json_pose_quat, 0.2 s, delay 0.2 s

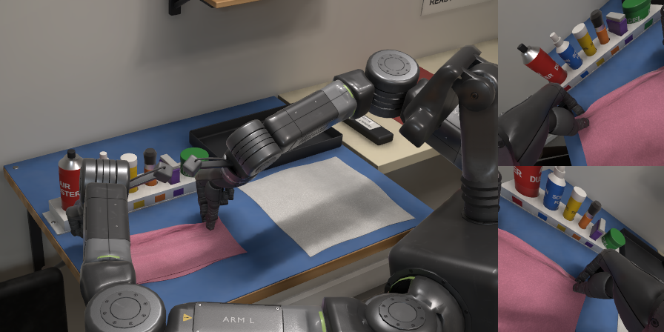R 574 17 16, -3 10 -99, 93 -37 -6, 0, tips 15 41 126, 17 55 127, 6 43 74, -10 40 66, -21 39 60. L 647 195 16, -9 -5 -99, -92 38 6, 0, tips 15 -39 125, 17 -53 126, 6 -43 72, -10 -40 64, -21 -40 58. Base. Camera -199 911 880, 52 -67 -53, -77 -64 5
{"right": {"position": [0.574, 0.017, 0.016], "rotation": [0.048, -0.829, -0.557, -0.015], "gripper": 0.000, "thumb": [0.015, 0.041, 0.126], "index": [0.017, 0.055, 0.127], "middle": [0.006, 0.043, 0.074], "ring": [-0.010, 0.040, 0.066], "little": [-0.021, 0.039, 0.060]}, "left": {"position": [0.647, 0.195, 0.016], "rotation": [0.051, 0.556, -0.829, -0.004], "gripper": 0.000, "thumb": [0.015, -0.039, 0.125], "index": [0.017, -0.053, 0.126], "middle": [0.006, -0.043, 0.072], "ring": [-0.010, -0.040, 0.064], "little": [-0.021, -0.040, 0.058]}, "base": [0.000, 0.000, 0.000]}

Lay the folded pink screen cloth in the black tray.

{"right": {"position": [0.574, 0.016, 0.023], "thumb": [0.017, 0.064, 0.117], "index": [0.021, 0.031, 0.117], "middle": [0.006, 0.043, 0.069], "ring": [-0.010, 0.040, 0.061], "little": [-0.020, 0.040, 0.055]}, "left": {"position": [0.647, 0.196, 0.023], "thumb": [0.017, -0.060, 0.118], "index": [0.020, -0.032, 0.118], "middle": [0.006, -0.043, 0.067], "ring": [-0.010, -0.040, 0.059], "little": [-0.021, -0.040, 0.054]}}
